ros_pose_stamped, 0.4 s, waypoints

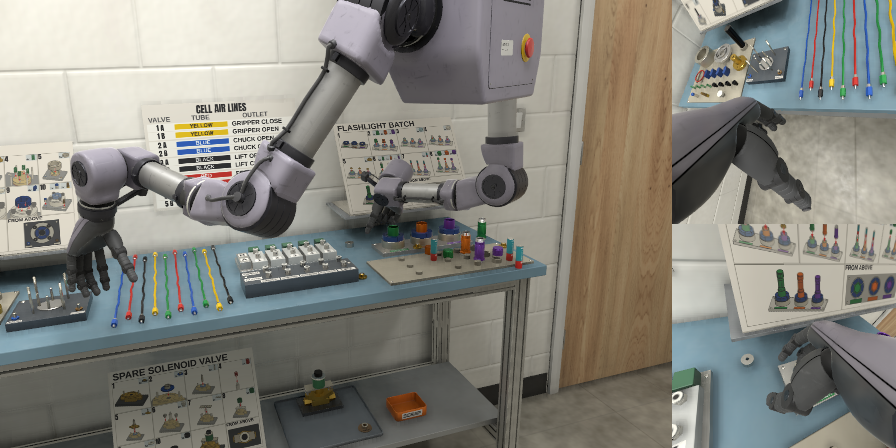R 435 -327 942, 41 20 -89, 27 -96 -9, 31, tips 15 15 124, 23 78 126, 5 43 74, -11 40 66, -27 37 59. L 492 451 1022, -37 -5 -93, -93 -7 37, 96, tips 15 12 123, 26 -105 124, 5 -106 125, -16 -106 122, -40 -102 103. Base. Camera -441 945 1402, 60 -75 -28, -79 -61 -3
right_pose: {position: {x: 0.4349, y: -0.3270, z: 0.9421}, orientation: {x: -0.964, y: -0.125, z: -0.222, w: 0.073}}
right_gripper: {position: 0.0314}
right_thumb: {thumb_x: 0.0148, thumb_y: 0.0145, thumb_z: 0.1243}
right_index: {index_x: 0.0233, index_y: 0.0785, index_z: 0.1256}
right_middle: {middle_x: 0.0050, middle_y: 0.0434, middle_z: 0.0738}
right_ring: {ring_x: -0.0113, ring_y: 0.0401, ring_z: 0.0657}
right_little: {little_x: -0.0270, little_y: 0.0373, little_z: 0.0590}
left_pose: {position: {x: 0.4915, y: 0.4513, z: 1.0216}, orientation: {x: 0.723, y: -0.665, z: -0.121, w: 0.143}}
left_gripper: {position: 0.0960}
left_thumb: {thumb_x: 0.0150, thumb_y: 0.0120, thumb_z: 0.1231}
left_index: {index_x: 0.0259, index_y: -0.1054, index_z: 0.1244}
left_middle: {middle_x: 0.0050, middle_y: -0.1062, middle_z: 0.1253}
left_ring: {ring_x: -0.0161, ring_y: -0.1063, ring_z: 0.1217}
left_little: {little_x: -0.0397, little_y: -0.1020, little_z: 0.1032}
base: {forward: 0.0000, left: 0.0000, turn_left: 0.000}

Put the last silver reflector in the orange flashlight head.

right_pose: {position: {x: 0.4909, y: -0.3332, z: 0.9097}, orientation: {x: -0.942, y: 0.126, z: -0.310, w: 0.016}}
right_gripper: {position: 0.0317}
right_thumb: {thumb_x: 0.0149, thumb_y: 0.0144, thumb_z: 0.1243}
right_index: {index_x: 0.0229, index_y: 0.0789, index_z: 0.1256}
right_middle: {middle_x: 0.0050, middle_y: 0.0432, middle_z: 0.0737}
right_ring: {ring_x: -0.0115, ring_y: 0.0403, ring_z: 0.0650}
right_little: {little_x: -0.0274, little_y: 0.0371, little_z: 0.0585}
left_pose: {position: {x: 0.4916, y: 0.4510, z: 1.0214}, orientation: {x: 0.723, y: -0.665, z: -0.121, w: 0.144}}
base: {forward: 0.0000, left: 0.0001, turn_left: 0.000}
